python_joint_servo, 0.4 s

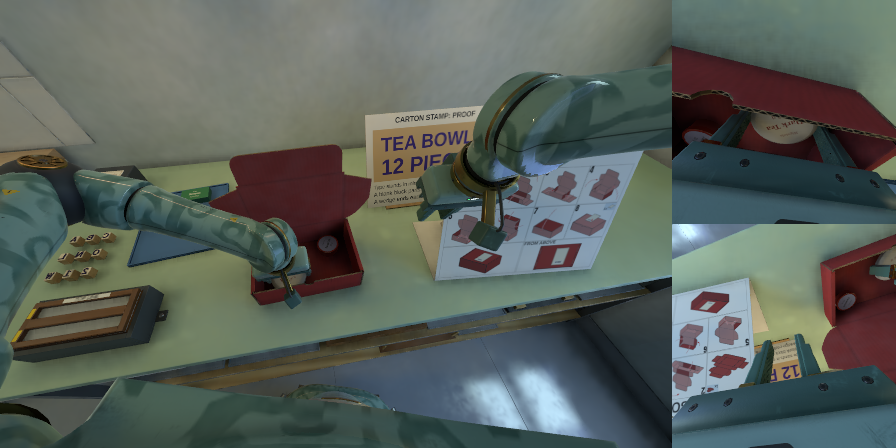R joints 130 40 -115 129 110 -80 99, 432 -140 238, 32 6 -95, -21 98 -1, 30. L joints 88 37 -113 124 80 -90 140, 387 150 23, 20 6 -98, -30 95 -1, 85. Torso joints 311. Base. Head 6 52. Camera 152 8 540, 62 6 -78, 10 -100 0
right.servo_j([2.262, 0.697, -2.006, 2.254, 1.924, -1.399, 1.724])
right.gripper.move(0.030)
left.servo_j([1.537, 0.644, -1.979, 2.163, 1.397, -1.564, 2.449])
left.gripper.move(0.085)
torso.move(0.311)
base.move(0.000, 0.000, 0.000)
head.move(0.100, 0.901)

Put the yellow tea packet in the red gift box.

left.servo_j([1.538, 0.642, -1.978, 2.161, 1.401, -1.565, 2.448])
left.gripper.move(0.095)
head.move(0.098, 0.901)
